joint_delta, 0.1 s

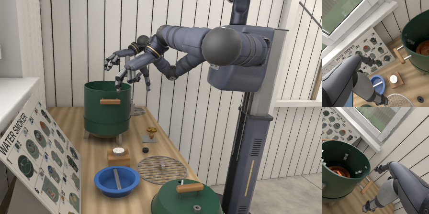R joints 39 36 -24 114 49 -72 8, 576 -146 1046, 27 18 -94, 79 52 33, 96, tips 15 -9 124, 23 101 126, 6 104 126, -10 41 66, -22 39 59. L joints 94 55 -89 129 57 -92 89, 483 208 1048, 0 0 -100, -96 -28 0, 96, tips 15 8 123, 24 -102 125, 7 -104 125, -10 -40 66, -21 -39 59. Torso joints 718. Base. Camera 474 1062 1251, -11 -95 -30, -99 9 8

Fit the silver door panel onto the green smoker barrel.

R452536521509503509508477t500514501i500491500m500490500r500500500l500500500 L467471483521458501536473t500484501i500513500m500512500r500500500l500500500 B500500500
